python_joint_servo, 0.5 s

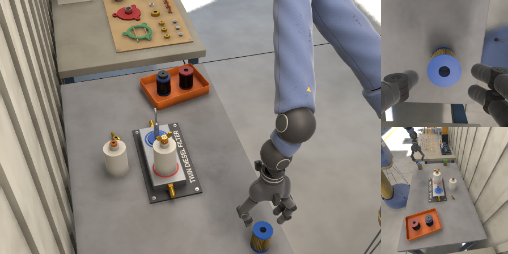R joints -27 139 31 139 -53 22 5, 511 -283 103, -1 1 -100, -97 22 1, 65, tips 0 -45 177, 15 43 178, -15 43 178. Torso joints 535. Base. Camera 1035 263 1164, -33 -63 -70, -89 46 1
arm.servo_j([-0.473, 2.424, 0.546, 2.431, -0.918, 0.390, 0.080])
arm.gripper.move(0.065)
arm.move_thumb(0.000, -0.045, 0.177)
arm.move_index(0.015, 0.043, 0.178)
arm.move_middle(-0.015, 0.043, 0.178)
torso.move(0.535)
base.move(0.000, 0.000, 0.000)

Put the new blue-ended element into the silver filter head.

arm.servo_j([-0.521, 2.400, 0.589, 2.430, -0.951, 0.368, 0.084])
arm.gripper.move(0.066)
arm.move_index(0.015, 0.044, 0.178)
base.move(0.000, 0.000, 0.001)
